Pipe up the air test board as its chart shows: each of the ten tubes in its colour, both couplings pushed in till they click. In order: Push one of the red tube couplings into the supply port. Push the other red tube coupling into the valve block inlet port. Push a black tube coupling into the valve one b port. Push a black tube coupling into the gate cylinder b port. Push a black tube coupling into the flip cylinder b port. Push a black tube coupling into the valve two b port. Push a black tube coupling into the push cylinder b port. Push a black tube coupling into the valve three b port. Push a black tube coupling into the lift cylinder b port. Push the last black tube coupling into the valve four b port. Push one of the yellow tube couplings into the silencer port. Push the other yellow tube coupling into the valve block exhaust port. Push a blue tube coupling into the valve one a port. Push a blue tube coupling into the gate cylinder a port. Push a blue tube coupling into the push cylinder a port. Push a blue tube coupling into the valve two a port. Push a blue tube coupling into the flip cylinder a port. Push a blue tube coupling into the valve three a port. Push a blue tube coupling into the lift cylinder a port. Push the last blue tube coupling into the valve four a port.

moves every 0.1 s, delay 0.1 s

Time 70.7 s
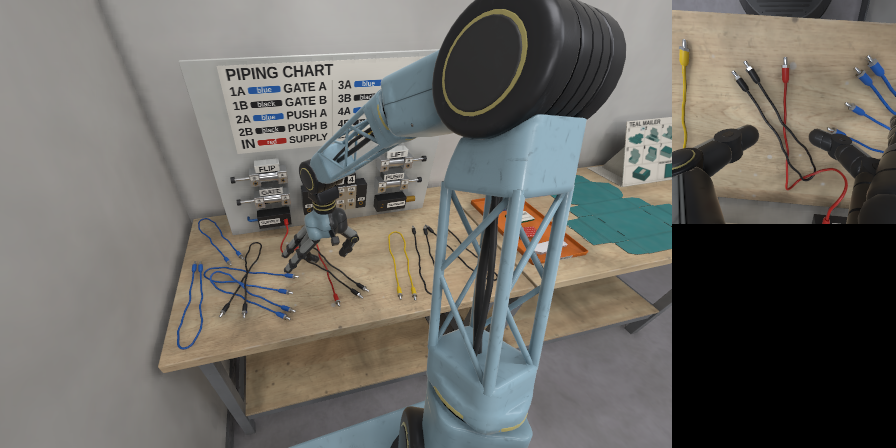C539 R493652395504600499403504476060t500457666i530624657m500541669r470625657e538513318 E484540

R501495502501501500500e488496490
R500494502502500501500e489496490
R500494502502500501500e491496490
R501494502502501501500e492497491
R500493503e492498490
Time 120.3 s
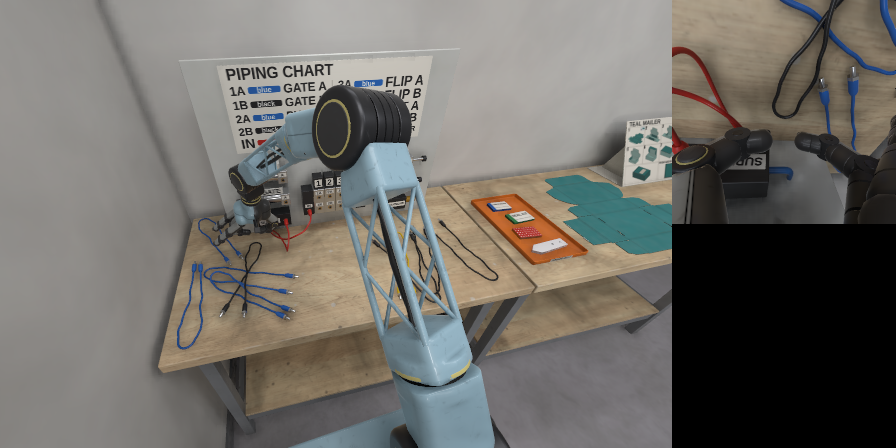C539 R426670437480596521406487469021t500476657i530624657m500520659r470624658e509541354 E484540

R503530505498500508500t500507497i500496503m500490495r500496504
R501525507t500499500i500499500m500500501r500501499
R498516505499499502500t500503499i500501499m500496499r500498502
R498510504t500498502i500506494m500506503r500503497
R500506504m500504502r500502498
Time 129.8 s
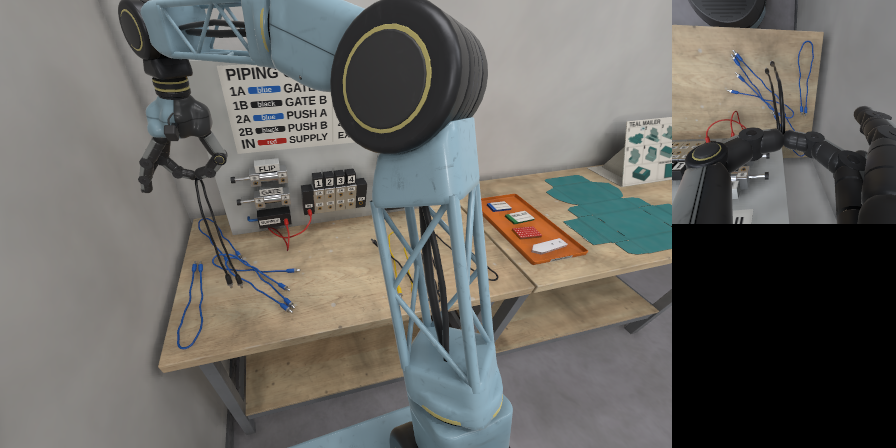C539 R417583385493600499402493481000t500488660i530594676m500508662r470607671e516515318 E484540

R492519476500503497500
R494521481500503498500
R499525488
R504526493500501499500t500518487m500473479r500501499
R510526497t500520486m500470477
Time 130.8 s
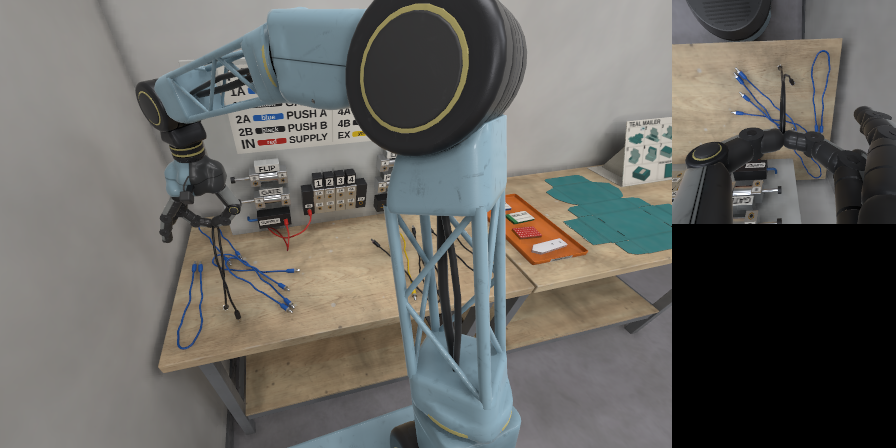C539 R428609377497600500401497486000t500488660i530594676m500508662r470603674e521511310 E484540

R545519506
R548520507t500518487m500472479
R549521507i500500501m500473479
R548523506m500472479
R546526506t500520485m500470476
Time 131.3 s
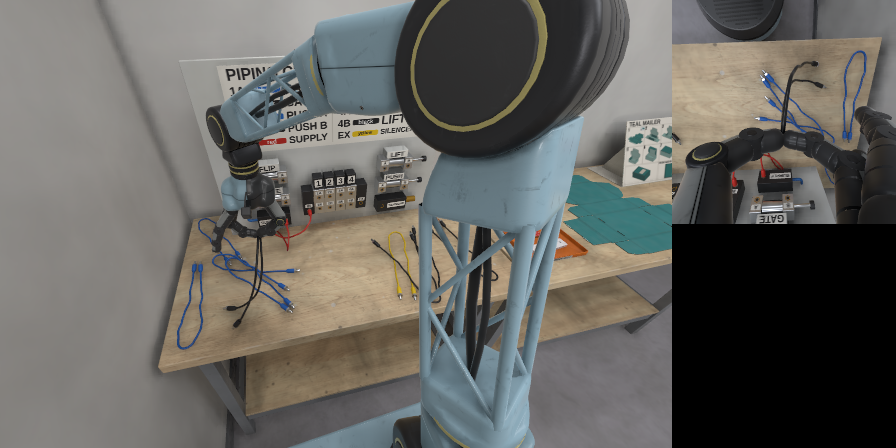C539 R454620381496600500401496486000t500488660i530595676m500508662r470603674e529508302 E484540

R544530506t500519486i500499500m500472478
R541534506m500471477
R539536506t500520485m500470476
R537538505
R534539504500499500500i500501500
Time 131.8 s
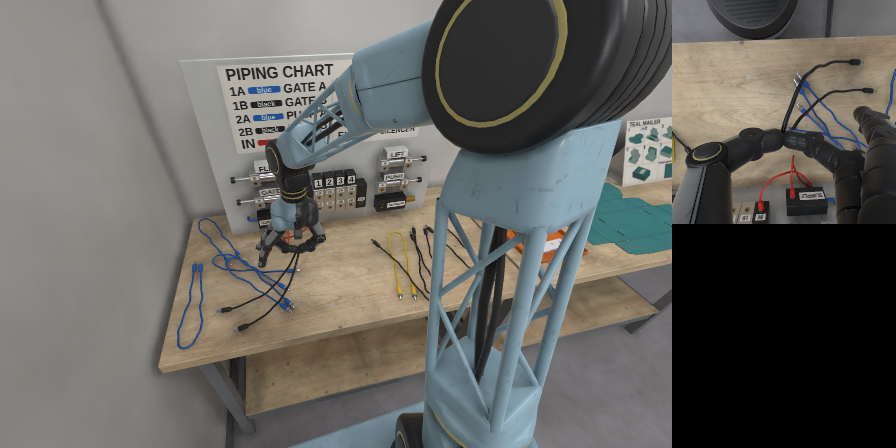C539 R476639384496600500401496486000t500488660i530593677m500508662r470603674e533508304 E484540

R530541504
R526542504
R522543503
R519542502
R515539501
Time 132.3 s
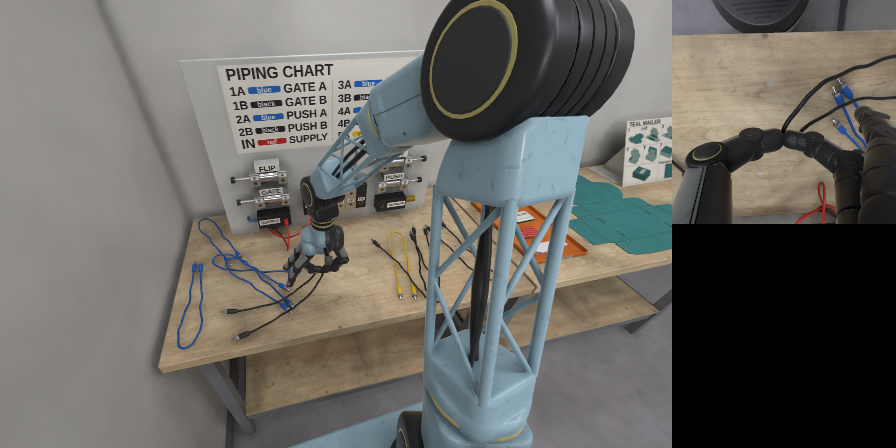C539 R490663386496600499401496485000t500488660i530594677m500508662r470603674e536512317 E484540

R512535501
R509529501
R507524501
R505520500
R504516500500500500500t500519486m500472478
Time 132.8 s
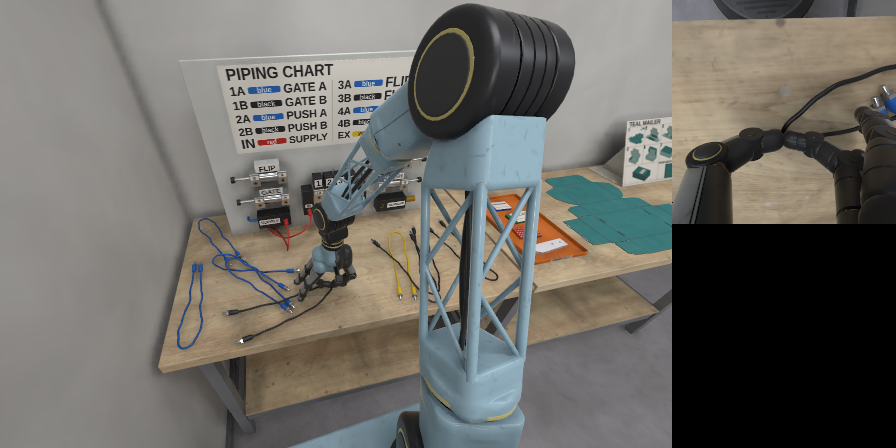C539 R495678387496600499401496485000t500488660i530594677m500508662r470603674e535518328 E484540

R503510500t500515489i500497501m500476483r500503498
R502506500t500513491i500496501m500479486r500504497
R501503500t500507493i500505498m500487490r500509494
Rt500495497i500513493m500503495r500517488
R500501500t500487499i500522487m500515497
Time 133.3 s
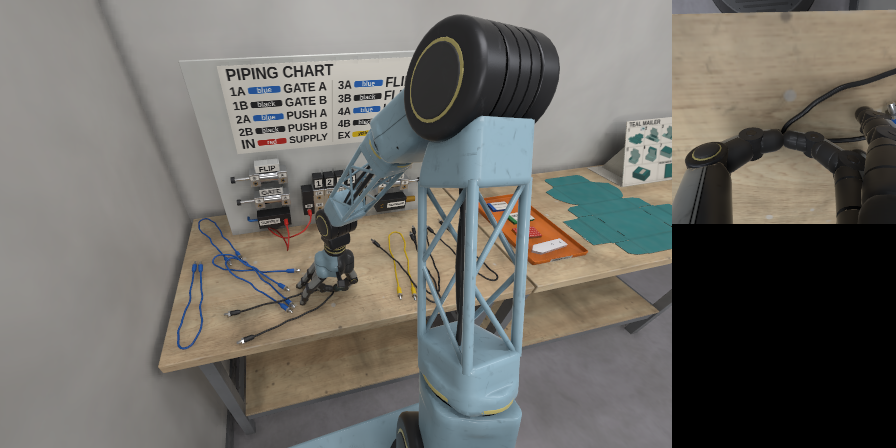C539 R495682387496600499401496485000t500487659i530599674m500508661r470607671e536519330 E484540

Rt500486500i500525483m500517499
Rt500489500r500505496
Ri500511492m500506501r500505496
Rt500498499r500505496
hold
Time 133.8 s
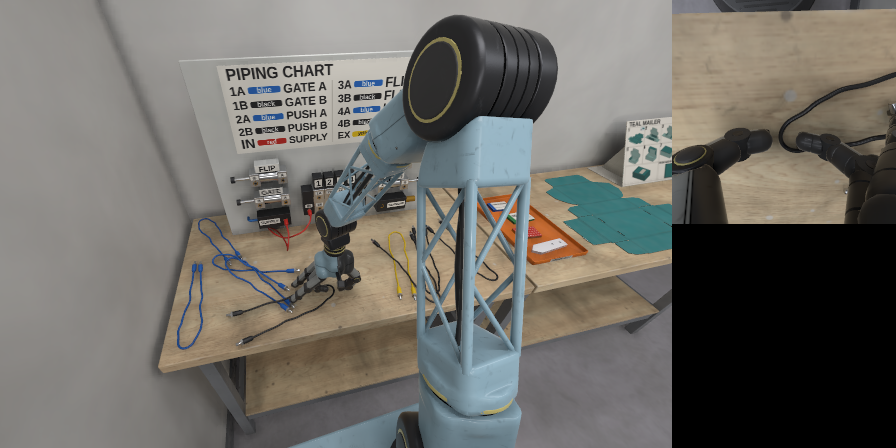C539 R495682387496600499401496485026t500474657i530625657m500524660r470619662e535519330 E484540

Rr500505495
R500499500t500499501m500501500r500504496
R500495500t500496501m500504500r500504496
R500491500t500493500m500508500
Rt500490501m500510501
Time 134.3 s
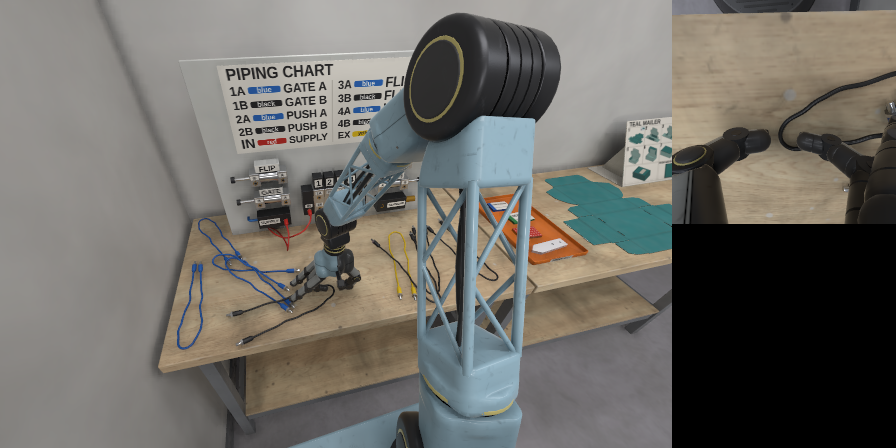C539 R495680387497600499401496485033t500471658i530624658m500527660r470621661e536518329 E484540

R500498500t500488506m500512506
Rt500487512m500512511
Rt500489515m500512515
Rt500492511m500504506r500505496
R500496501t500497501m500499499
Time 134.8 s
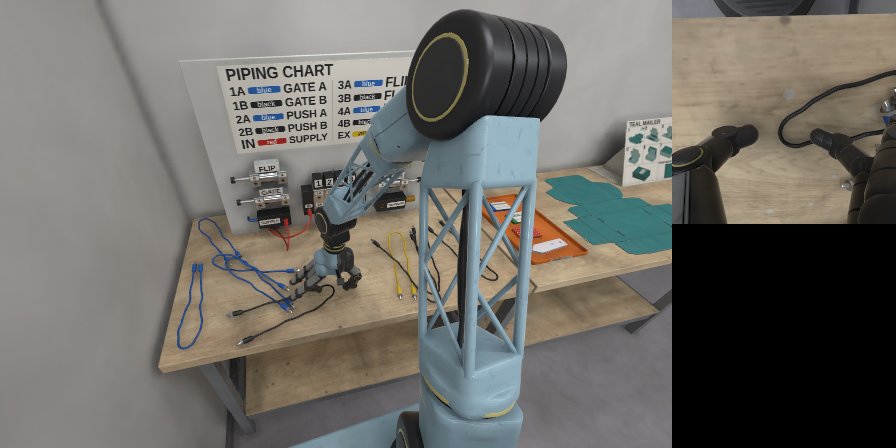C539 R495679387497600499401496485067t500454672i530624658m500545674r470621660e536518328 E484540

R500492500t500502497m500496496
R501493500t500499500m500502503r500501499
R501497500t500498503m500507507
Rt500493504m500510507
Rt500493503m500508503
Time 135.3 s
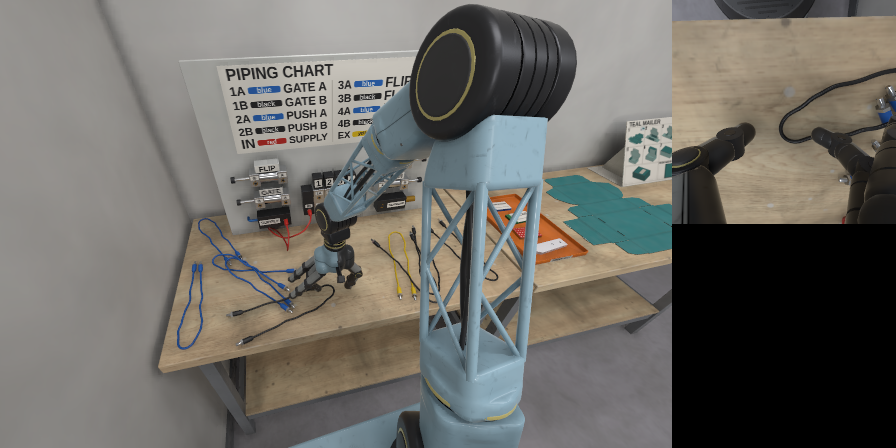C539 R496677387496600499401496485074t500451674i530624658m500548677r470625657e536517326 E484540

hold
hold
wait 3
R500495500
R500488501t500502500m500498500
R502478503t500505500m500495500
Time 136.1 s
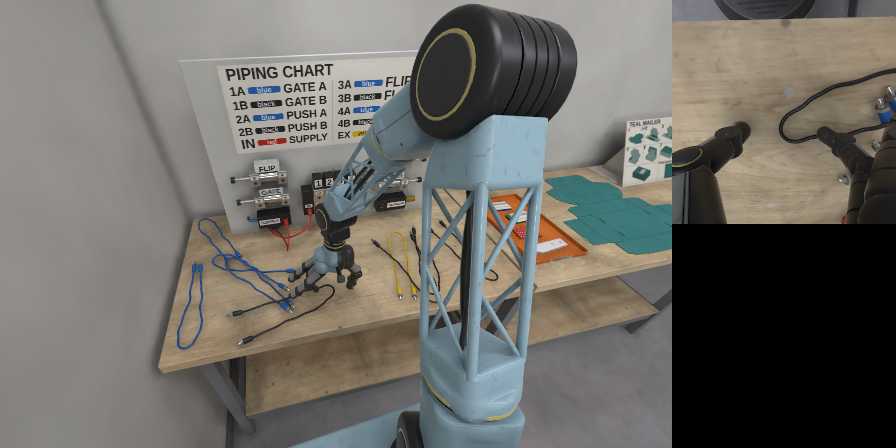C539 R496675387497600499401497485084t500446676i530624658m500553678r470625657e537516325 E484540

R504469506501499500500t500509495m500491496
R507461511501497500500t500511490m500489491
R511458517501496500500t500512485m500489486
R516464525502495501500t500511486m500490486
R521473531502493501500t500510490m500490491
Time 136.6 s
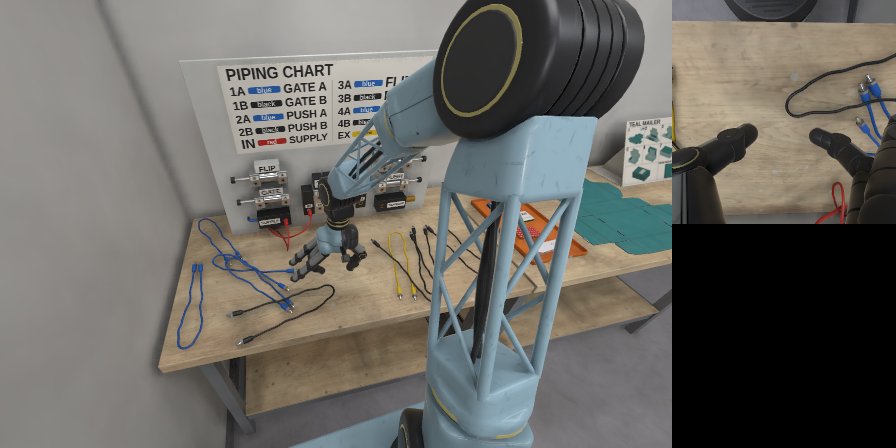C539 R499656393496600502402497480055t500459665i530624658m500538667r470625657e540511313 E484540

R526485537503491501500m500490496
R530494541503490501500m500490499e520508517
R532499543504489502500t500502500m500494500
R533500545504489502500t500503501m500496500
R531502544504490502500t500505502
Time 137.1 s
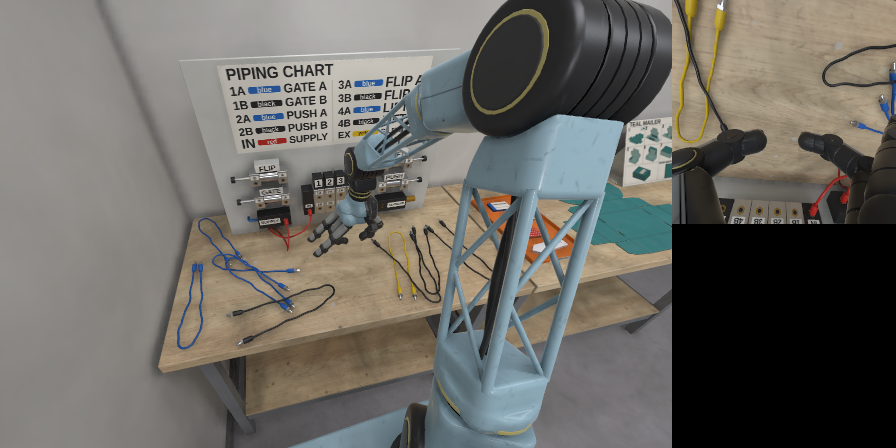C539 R514650414492599506408495462033t500468656i530624658m500525661r470625657e551515322 E484540

R530505544504490502500t500504501i500501499m500498499
R526511543504491502500t500507498i500498501m500492496r500496503
R521518541504492502500t500501500i500501499m500499500r500499500
R514523536503494501500t500501499m500497499r500499500
R509524529502496501500t500500501i500503497m500504502r500503498
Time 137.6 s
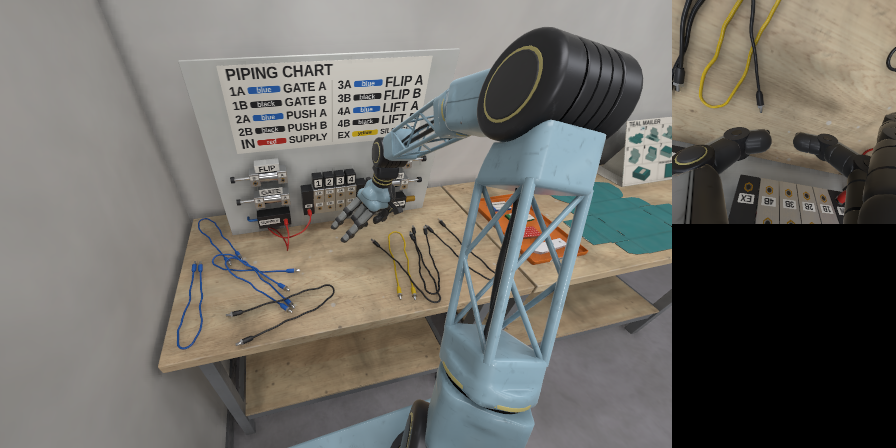C539 R528656438487599510416494446023t500474657i530620661m500521659r470622659e562527338 E484540

R504519520i500505496r500502499
R502513512502499500500
R501506505m500501500
R500502501
hold
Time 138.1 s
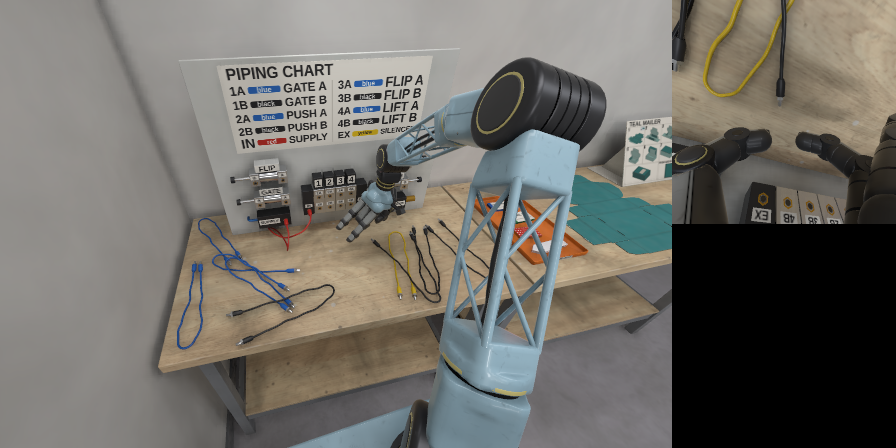C539 R530664446486598511418495443026t500474658i530623658m500523660r470624658e564532345 E484540

hold
hold
R502504497500494501500t500499500m500502500
R506509493501487502500t500497500m500503500
R511516488502478504500
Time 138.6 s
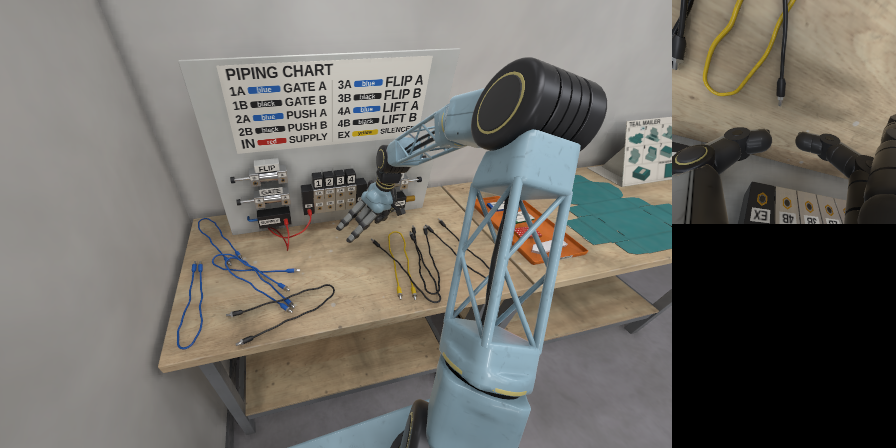C539 R531665445484598511422494438027t500474658i530624658m500524660r470624658e568533345 E484540

R512519485502472506500t500498500
R511518487501475506500
R507512491500483504500
R502505495500492502500
hold
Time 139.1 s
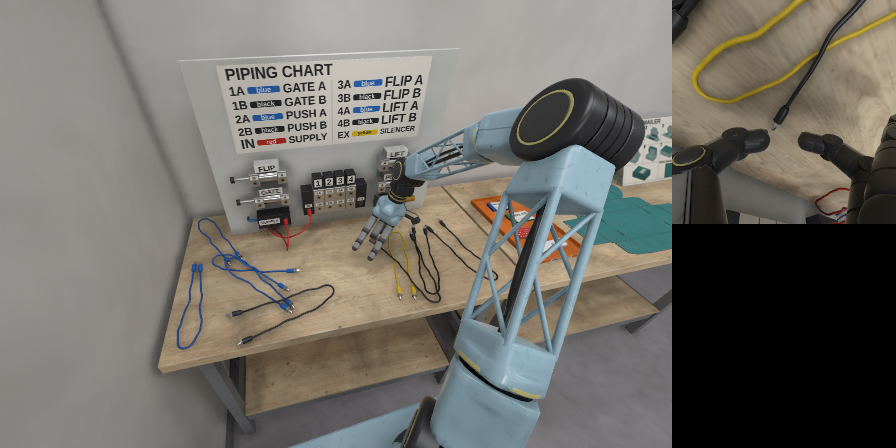C539 R536673439474596505452491413031t500472658i530624658m500526660r470624658e583540346 E484540

hold
hold
R501507500501500503500
R501513501503500506500
R502518501504501507500
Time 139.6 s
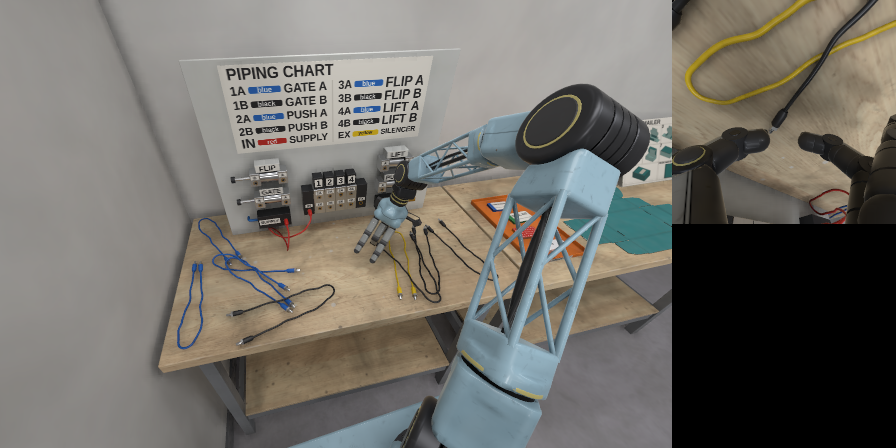C539 R536676439470595506453491412031t500472658i530624658m500526660r470624658e587542346 E484540

R500518500504501507500
R499515499503501505500
R500510500
R500505500
R500504500
